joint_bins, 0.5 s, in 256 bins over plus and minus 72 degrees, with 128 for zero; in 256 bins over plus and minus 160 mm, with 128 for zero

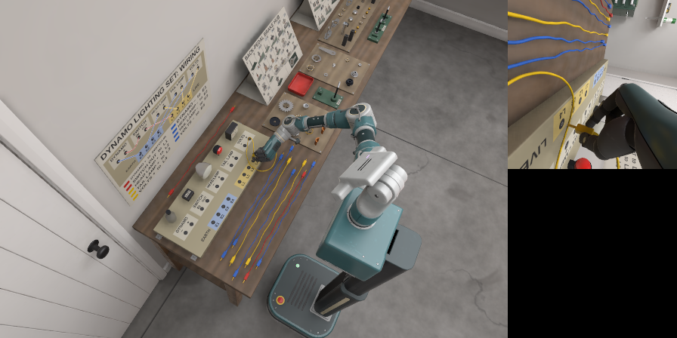R joints 40 64 -76 73 -18 48 -3, 525 -281 48, 75 33 -56, -40 92 0, 1, tips 17 34 125, 16 57 126, 7 44 65, -10 43 57, -22 42 52. Torso joints 879. Base. Camera 161 444 1482, 21 -41 -89, -87 -49 2

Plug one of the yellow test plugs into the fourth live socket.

126 126 128 125 129 128 125 0 127 128 128 128 128 128 128 128 128 128 128 129 128 127 129 128 128 128 128
